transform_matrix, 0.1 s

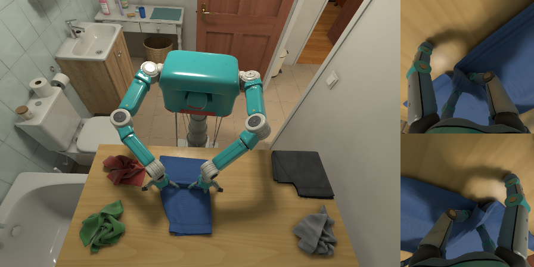R 547 -135 851, 0 8 -100, -100 3 0, 2, tips 0 3 118, 82 0 118, 0 18 119, -78 0 121. L 531 75 854, 2 -9 -100, 97 22 0, 3, tips 0 7 120, 79 0 120, 0 -9 117, -76 0 122. Base. Camera 892 47 1881, -57 -2 -82, -9 99 4
right matrix: -0.035 -0.999 0.001 0.547 -0.996 0.035 0.080 -0.135 -0.080 0.002 -0.997 0.851; gripper: 0.002; thumb: 0.000 0.003 0.118; index: 0.082 0.000 0.118; middle: 0.000 0.018 0.119; ring: -0.078 0.000 0.121
left matrix: -0.223 0.975 0.018 0.531 0.971 0.224 -0.085 0.075 -0.087 -0.002 -0.996 0.854; gripper: 0.003; thumb: 0.000 0.007 0.120; index: 0.079 0.000 0.120; middle: 0.000 -0.009 0.117; ring: -0.076 0.000 0.122
base: 0.000 0.000 0.000

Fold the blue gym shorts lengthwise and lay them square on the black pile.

right matrix: -0.025 -1.000 0.007 0.546 -0.997 0.026 0.078 -0.135 -0.078 -0.005 -0.997 0.855; gripper: 0.000; thumb: 0.000 0.024 0.098; index: 0.077 0.000 0.121; middle: 0.000 -0.016 0.093
left matrix: -0.214 0.976 0.025 0.530 0.973 0.216 -0.087 0.075 -0.090 0.005 -0.996 0.857; gripper: 0.000; thumb: 0.000 -0.018 0.098; index: 0.075 0.000 0.122; middle: 0.000 0.023 0.090
